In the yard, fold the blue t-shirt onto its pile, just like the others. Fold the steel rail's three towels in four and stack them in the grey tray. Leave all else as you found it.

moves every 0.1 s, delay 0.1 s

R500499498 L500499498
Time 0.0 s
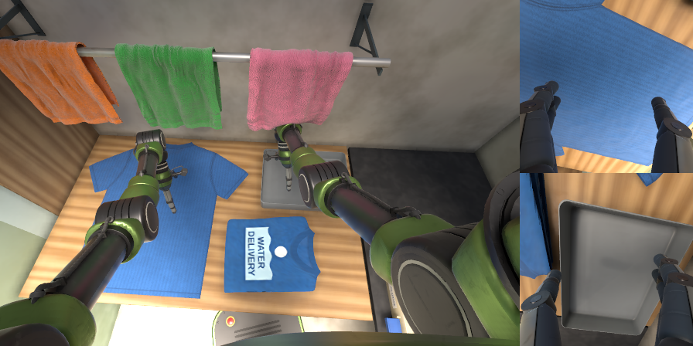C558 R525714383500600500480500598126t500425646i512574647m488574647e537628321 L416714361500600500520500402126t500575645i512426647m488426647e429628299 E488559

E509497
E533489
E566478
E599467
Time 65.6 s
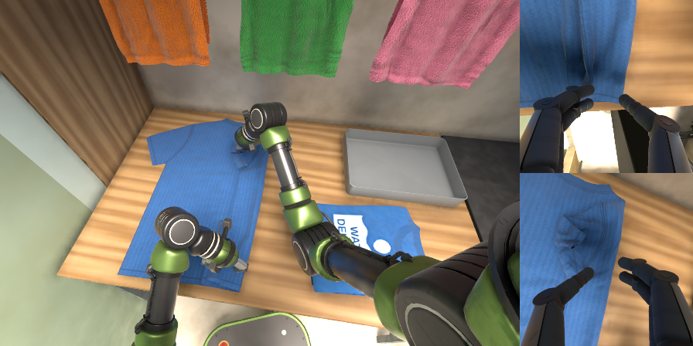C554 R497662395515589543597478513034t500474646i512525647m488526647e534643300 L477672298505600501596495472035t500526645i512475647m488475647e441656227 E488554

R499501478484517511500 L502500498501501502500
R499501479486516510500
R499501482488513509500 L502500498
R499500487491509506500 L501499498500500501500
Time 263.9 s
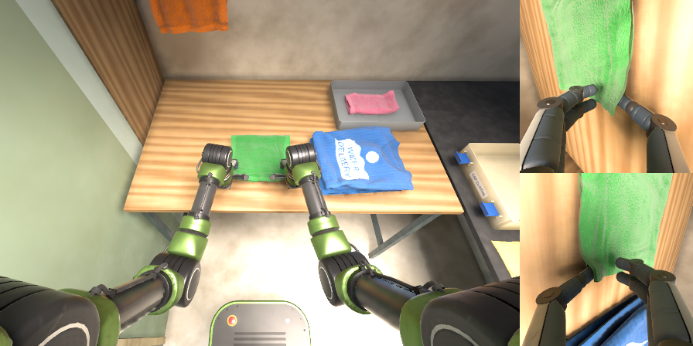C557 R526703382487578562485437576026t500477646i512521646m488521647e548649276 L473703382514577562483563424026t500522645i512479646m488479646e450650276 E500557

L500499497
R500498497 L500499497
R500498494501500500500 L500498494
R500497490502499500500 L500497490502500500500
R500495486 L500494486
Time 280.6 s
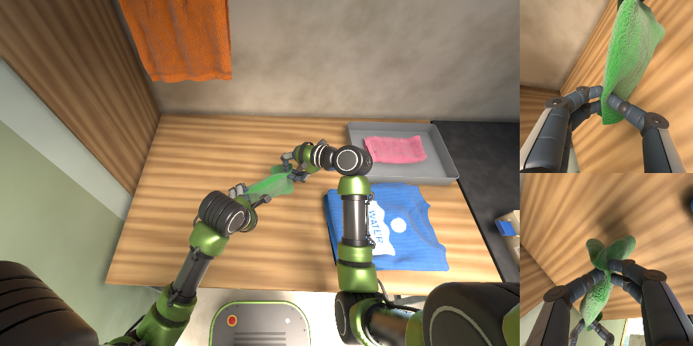C557 R524665360466591524572542445004t500489643i512510644m488510644e554654257 L488665339500560580547570447003t500510642i512488645m488491644e438655237 E500557

R518493516507513508500 L509493532510509507500
R518494519508512508500t500518491 L511493532508507508500
R518494520508512507500 L512493532506506508500
R518494522507511506500 L513494531505505508500
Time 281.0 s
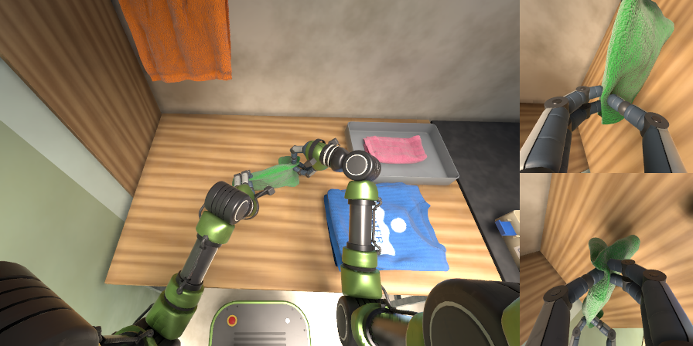C557 R530663366462585536560552439003t500489643i512510644m488510645e555655255 L491663350504552585536579450003t500510642i512488645m488491644e441655243 E500557

R518494522507511506500 L514494531504504508500
R518494524507510505500 L515494531504503509500
R517494524508510505500 L516493531503502509500
R518494526508510505500 L516493531503502510500
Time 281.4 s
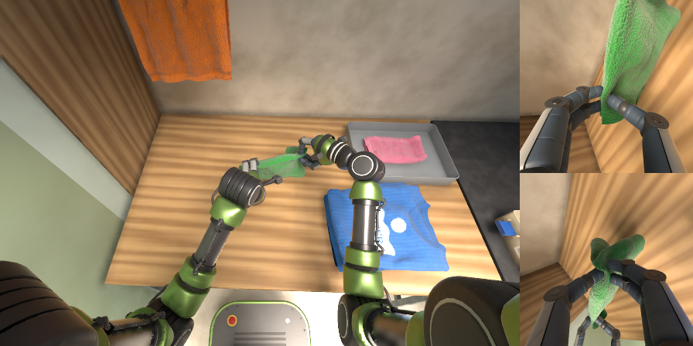C557 R536661373462580546549560437003t500489643i512509644m488510644e555655255 L496661361503548588526584453003t500510642i512488645m488491644e447655252 E500557

R517495526508509505500 L516494530502502510500
R517494527508509504500 L516494530502501510500
R517495527507509504500 L517494530501501510500
R518495527507509504500 L517494530501501510500
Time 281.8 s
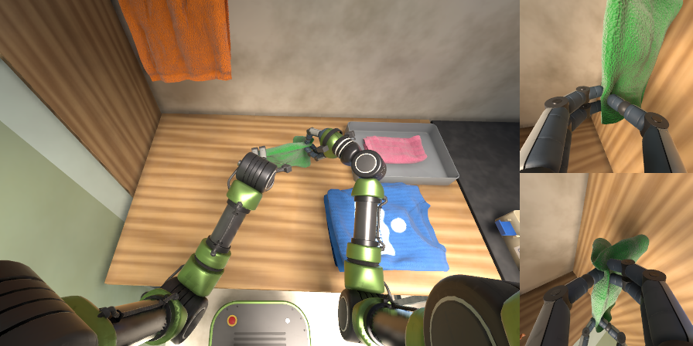C557 R541660382463573557540568438003t500489643i512509644m488509644e556654257 L501660371499546589516588454003t500510642i512488645m488491644e454653262 E500557

R517495526507509504500 L517494529500501511500
R515495523507507503500 L514495525500501509500
R511496518506506502500 L511495519500501507500
R507497511 L506497512
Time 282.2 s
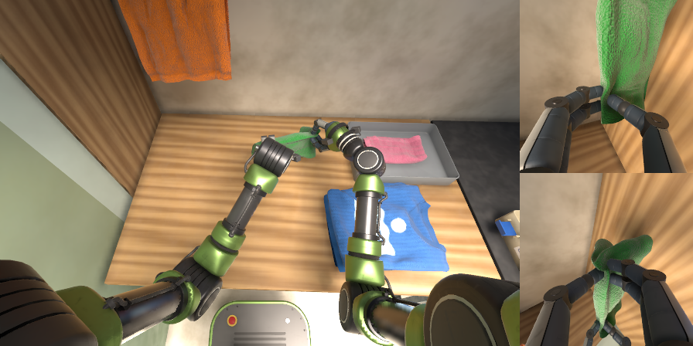C557 R547658391465568565531574440003t500489643i512509644m488509644e557654261 L507658380495546589506589454003t500510642i512489645m488491644e462650272 E500557

hold
L500499501
hold
hold
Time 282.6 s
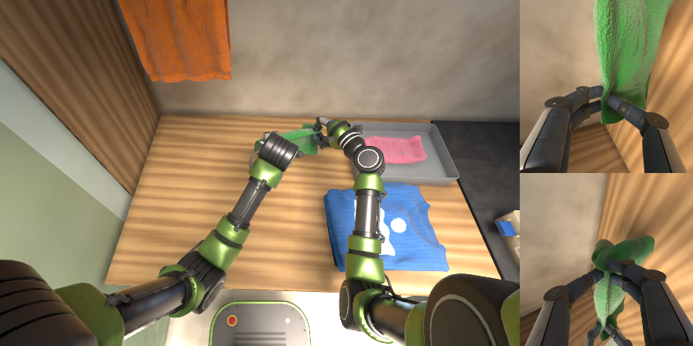C557 R548658393467566567530575441003t500489643i512509644m488509644e557653262 L508658382495546589503589454003t500510642i512489645m488491644e464648275 E500557

B501498499
B503491493
L500499499500500501500 B507479484
B511466474
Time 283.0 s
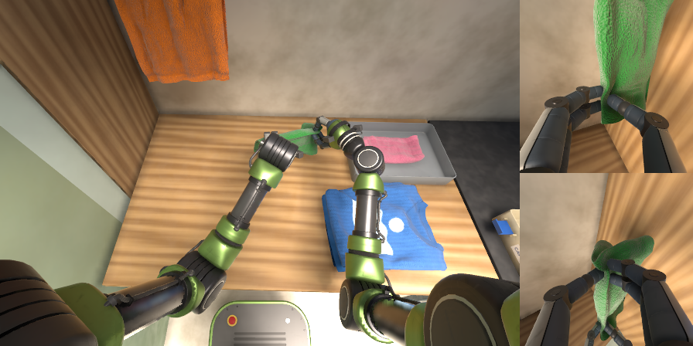C557 R549658393467566568530575441003t500489643i512509644m488509644e558653263 L509658383495546589504589455003t500510642i512489645m488491644e465648275 E500557

B515455466
B517447460
B518441456
B518439454
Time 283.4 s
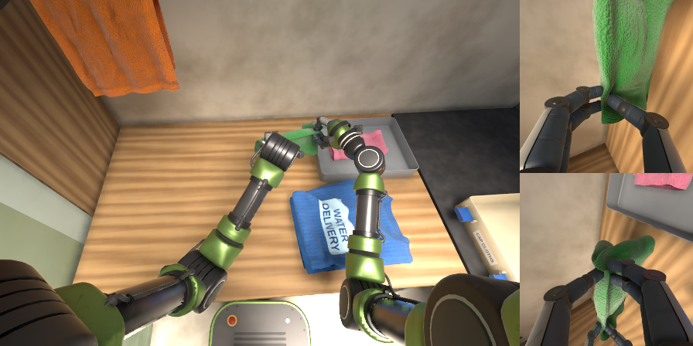C557 R549658393467566567530575441003t500489643i512509644m488509644e554653262 L509658382494546589503589454003t500510642i512489644m488491644e461648273 E500557

B518441455
Rm500487495 B517446458
B515452463
B512460469
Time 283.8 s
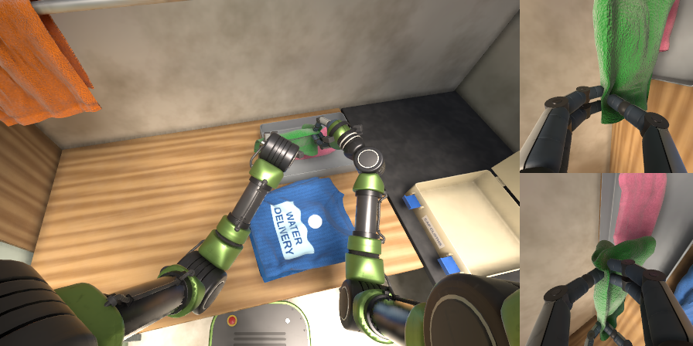C557 R548658393466566567529575441003t500489643i512509645m488509645e553653261 L508658382494546589502589454003t500510642i512489644m488491644e460648273 E500557

Rt500518491 B509471478
B506484488
Rm500487494
Ri500487494
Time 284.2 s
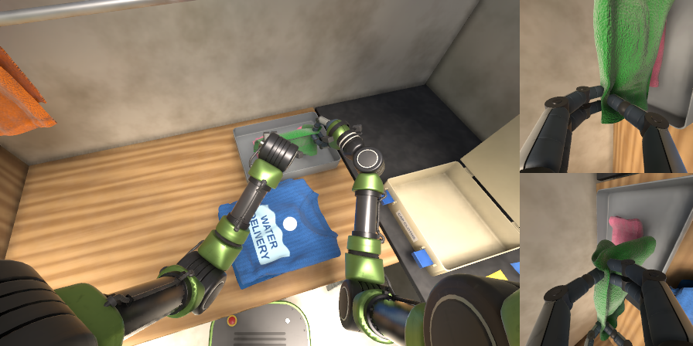C557 R547658393466566567529575441003t500489643i512510645m488509645e554653261 L507658382494546589502589454003t500510642i512489644m488491644e461648274 E500557

hold
hold
hold
hold
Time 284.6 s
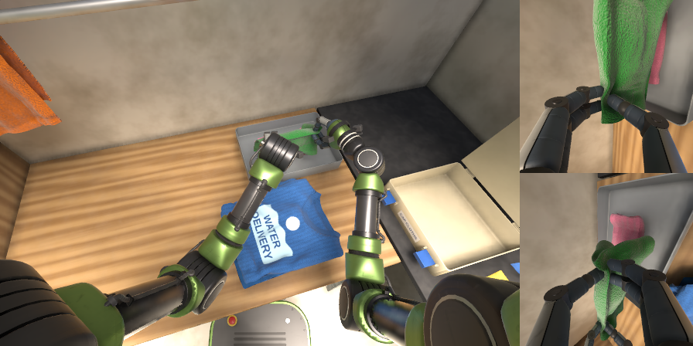C557 R549658393467566568530575441002t500489643i512510645m488509645e558654262 L509658383494546589503589454003t500510642i512489644m488491644e465648275 E500557

hold
hold
hold
hold
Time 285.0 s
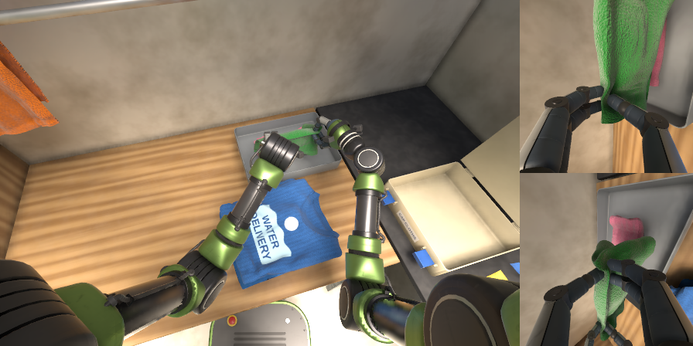C557 R548658393467566568530575441002t500489643i512510645m488509645e557653262 L508658382494546589503589454003t500510642i512489644m488491644e464648275 E500557

hold
hold
hold
R499498503 L499499503
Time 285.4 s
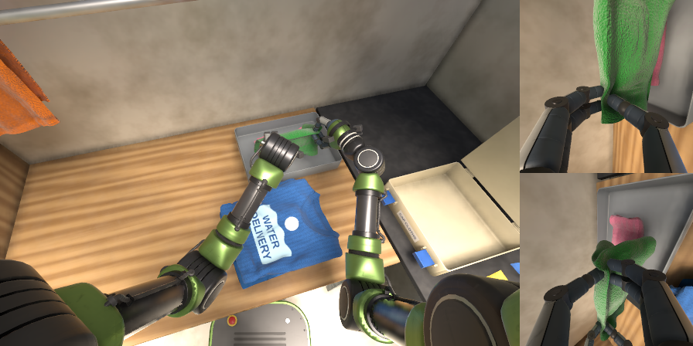C557 R548658393467566568530575441002t500489643i512510645m488509645e557653262 L508658382494546589503589454003t500510642i512489644m488491644e464648275 E500557

R498497509 L498499509
R498495516 L498499517
R498495523 L498499523
R498494527 L498499526i500513495
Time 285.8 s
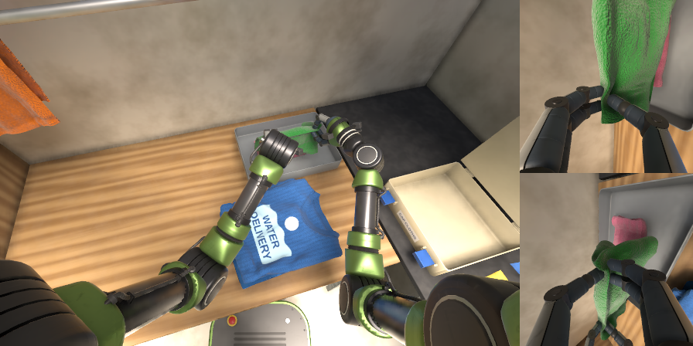C557 R548657397467566568530575441002t500489643i512510645m488509645e557653265 L508658386494546589503589455003t500510642i512489644m488491644e465647277 E500557

R498494528 L498500527
R498494528 L497499528
R497494528 L497499528
R497495528 L496499528
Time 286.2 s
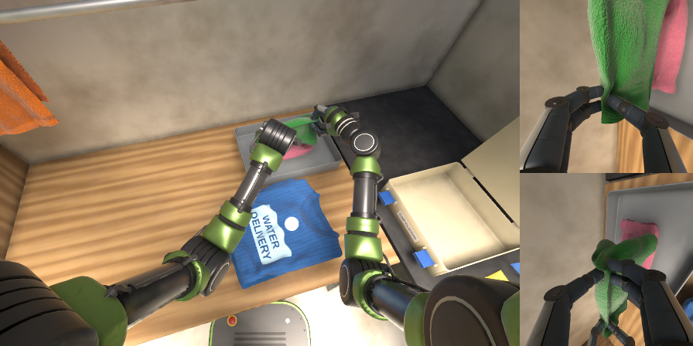C557 R548656406466566567530575441002t500489643i512509645m488509645e558651273 L508658395494546589503589454003t500510642i512489644m488491644e467644283 E500557

R497496528 L496498529
R497496528 L496499529
R496496528 L496499528
R495497528 L494499528
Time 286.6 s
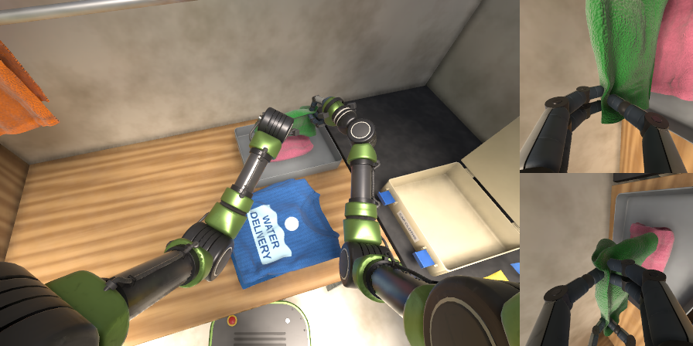C557 R547655415466566567530575441002t500489643i512509645m488509645e559647282 L507658405494546589503589454003t500510642i512489644m488491644e469640290 E500557

R494498528500501500500 L493499528
R493499528 L492500528
R492501527 L491501527
R492503527 L491504526
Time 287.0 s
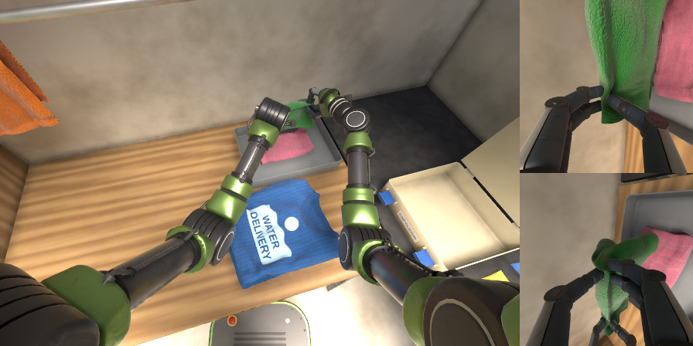C557 R545655425467566567529575441002t500489643i512509645m488509645e559643290 L505658414494546589503589454003t500510642i512489644m488491644e470636296 E500557

R492505526 L491506526
R492507526 L491508526
R493509525 L492510525
R493512523 L492513523
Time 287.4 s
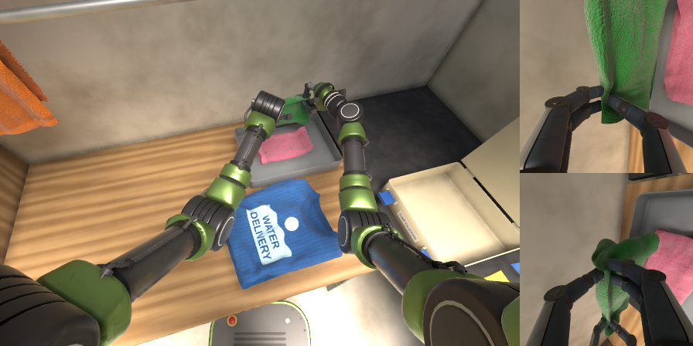C557 R543657434467566567529575441002t500489643i512509645m488509645e559638298 L503660423494546589503589454003t500510642i512489644m488491644e470631302 E500557

R493515521 L492516521
R494519517 L493520517
R496522512 L495522512
R499524503499500499500 L498525503497500500500
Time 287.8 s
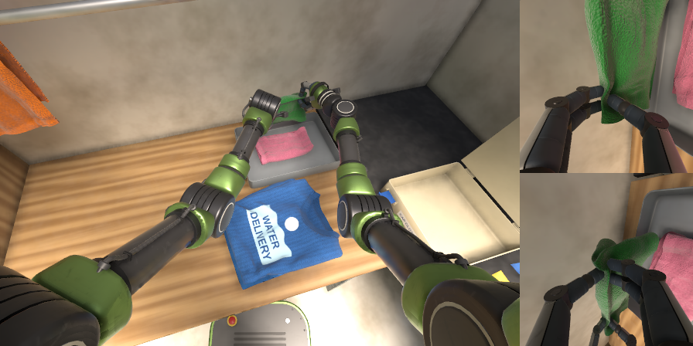C557 R541663441467566568529575441002t500489643i512509645m488509645e558632305 L501666430494546589503589454003t500510642i512489644m488491644e470626308 E500557

R501523494498500499500 L500524494495500500500
R503521486497500498500 L503522486492500499500
R505518480496500498500 L504519480492500499500
R505517477495500498500 L505517477491500499500
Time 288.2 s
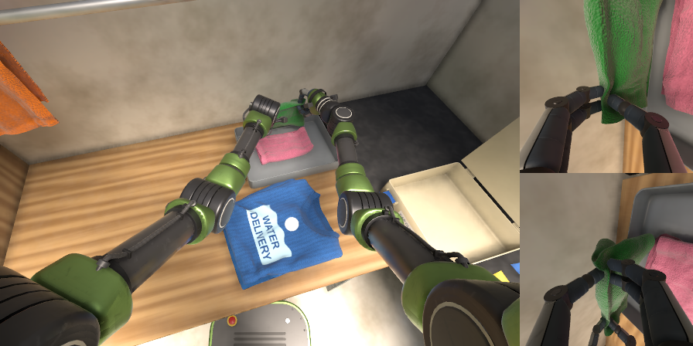C557 R541671439468568566530573439002t500490643i512510645m488509645e558631306 L501674429494551586503586450003t500510643i512489644m488491644e470624309 E500557

R505517477495500498500 L505517477490501499500
R505518477495500498500 L505518477489501500500
R506518478495500497500 L505518478489500500500i500513495
R506518478495500497500 L505518478490500500500t500483492
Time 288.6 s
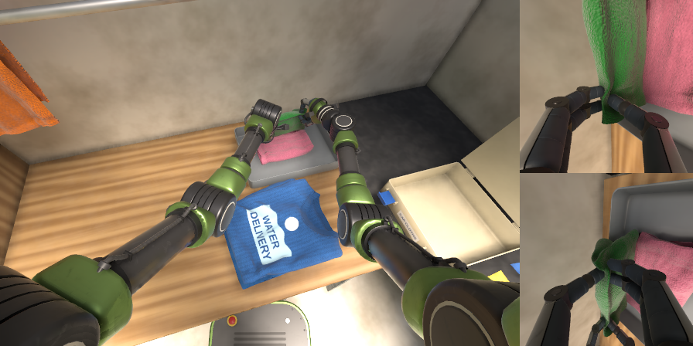C557 R543677433469572562532569435002t500490643i512510645m488509645e558636301 L503680422495560580503580440003t500510643i512489644m488491644e471626308 E500557

R506518478494500497500 L505518478490500499500
R505518478494500497500 L505519478490500499500
R505518478494500497500 L504519478490500499500i500513495
R505519478494500497500 L504519479489500499500
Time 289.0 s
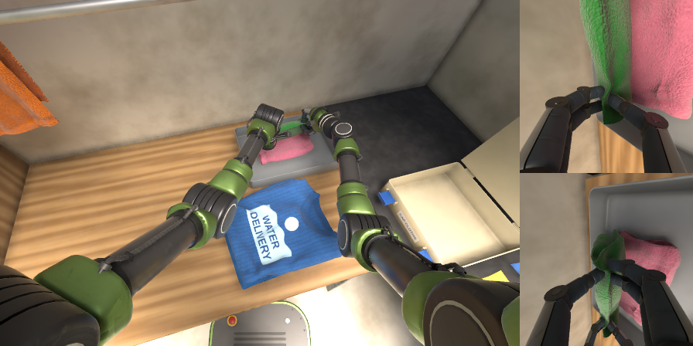C557 R545683426472577557534564431002t500490643i512510645m488509645e559639296 L505687415495568573504573432003t500510643i512490644m488491644e471626307 E500557

R505519478495500497500 L504519479489500499500m500512496
R505520478495500498500 L504518479489500499500t500482491
R505518479495500498500 L505518479490500500500
R505516482495501498500 L504515482491500500500i500513495m500512495
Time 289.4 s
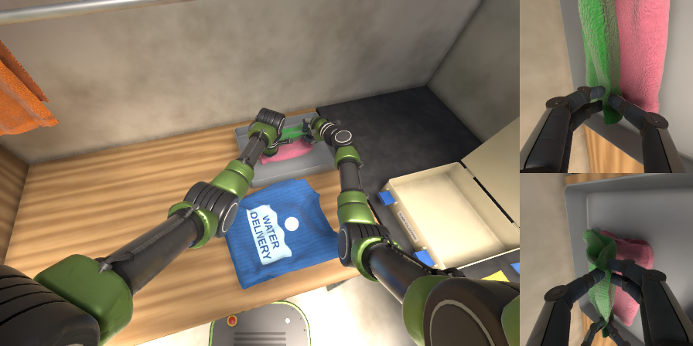C557 R547690419474581553536559428002t500490643i512510645m488510645e559642292 L507693408496576564505565424003t500511644i512490644m488492644e472625308 E500557

R504512485496501498500 L503512485492500500500
R502507490 L501507490t500481490
R500502495499500499500
R500500498
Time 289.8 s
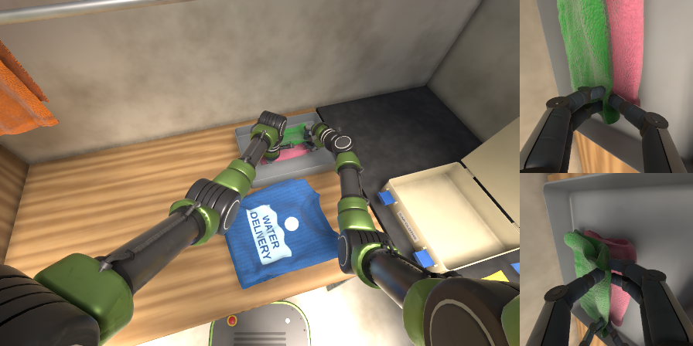C557 R548694415476583550537555425002t500490643i512510645m488510645e558644288 L508697404496581558505558419003t500511644i512491644m488492644e473624309 E500557

hold
L499499498
hold
R500499498 L499500497
R500500495 L500501494
R501501492 L500502492
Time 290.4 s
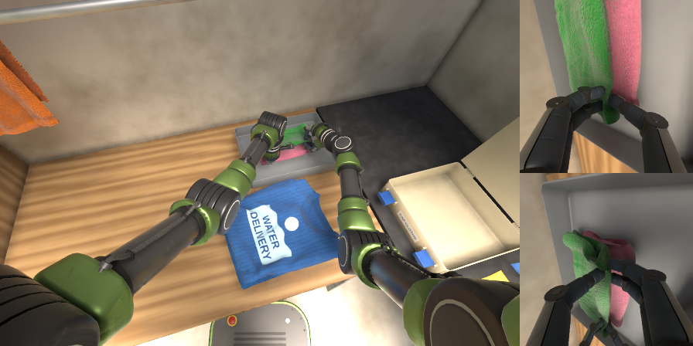C557 R548694414476583549537555425002t500490643i512510645m488510645e558644288 L508698404496582558505558419003t500511644i512491644m488492644e473624309 E500557

R502502490 L501502490
R502502491t500515493i500489495m500489495 L501502490t500484492i500510496m500509496
R502501493t500503498i500498498m500499498 L501502492t500495497i500501499m500500499
R501500495t500490502i500510501m500510501 L500501494t500509501i500490502m500488502
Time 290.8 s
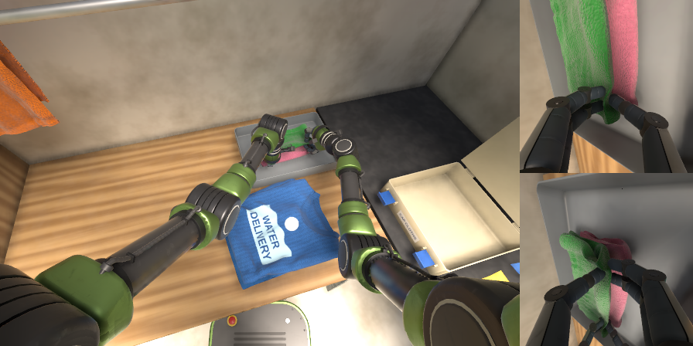C557 R549695412476584549537555425002t500490643i512510645m488510645e558645286 L509699401496581558505558419003t500511644i512491644m488492644e473626307 E500557

Rt500485502i500513501m500513501 L499500496t500514501i500486502m500485502
R500499497t500484502i500513501m500513501 L499499497t500514502i500486502m500485502
Rt500491502i500507501m500507501 Li500492501m500492501
R499498497t500497501 L500498498t500502501i500497501m500497501
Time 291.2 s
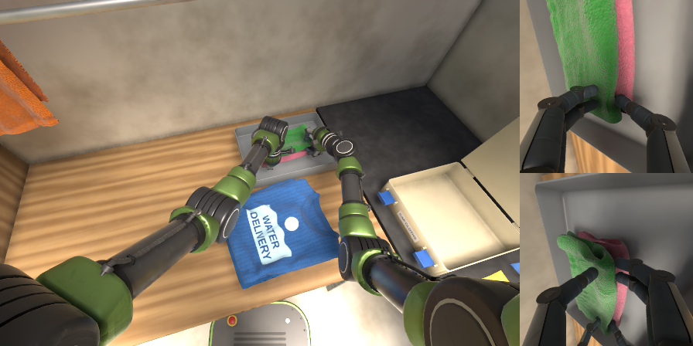C557 R549696411476583549537555425027t500477645i512522646m488522646e559646285 L509699400496582558505558419028t500523645i512478646m488478646e473627305 E500557

hold
Rt500501500i500499500 L500498498t500499500i500501500m500501500
R499498498i500499500m500499500 L499498498
L499498498
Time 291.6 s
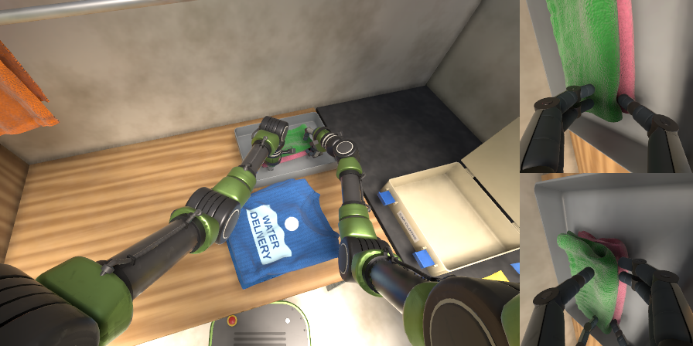C557 R549696411476584549537555425033t500474646i512525647m488525647e559646284 L509699400496582558505558419033t500525646i512475647m488475647e473628305 E500557

R500498498 L499498498500500499500
R500496497 L500496496
R501493494 L500493494
R501489491 L501489491
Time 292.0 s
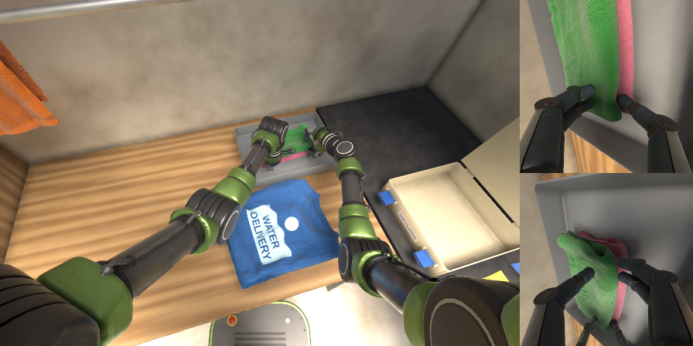C557 R549695410476584549537555425032t500475646i512524647m488524647e559646284 L509698400496582558505558419032t500525646i512476647m488476647e472628305 E500557

R502485490 L502485490
R502480489t500492500i500508500m500508500 L502480489t500508500i500492500m500492500
R502475489t500491500i500509500m500509500 L502475489t500509500i500491500m500491500
R502469490 L502470489
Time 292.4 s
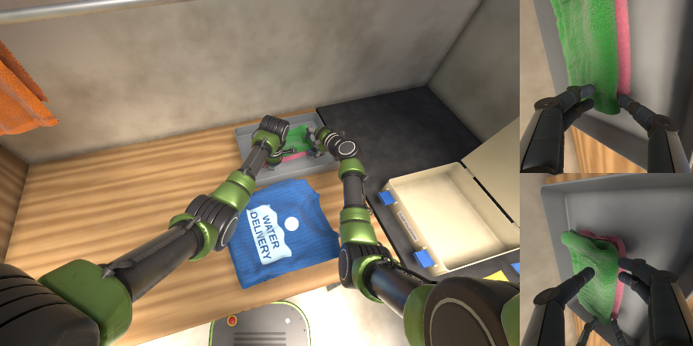C557 R550691408476584549537555425035t500473646i512525647m488525647e558648281 L510694397497582558505558419035t500527646i512475647m488475647e472631302 E500557

R502464490 L502465490
R502462490 L502462490
R501463490 L501463490
R501470491 L501470491
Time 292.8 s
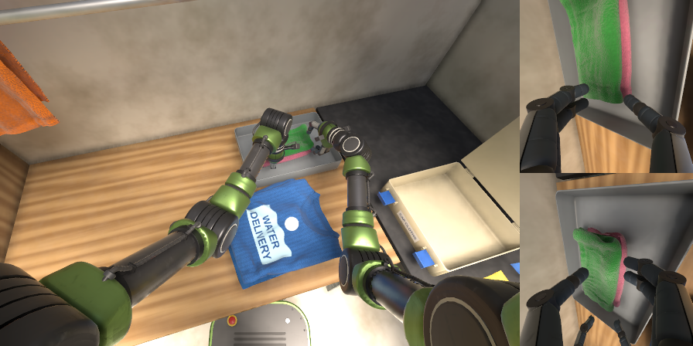C557 R551681405476583550537555425049t500466646i512533647m488533647e558649278 L511684394497582558505558419050t500534646i512467647m488467647e472633299 E500557

R500481494 L500481494
hold
L499496499
R499498499
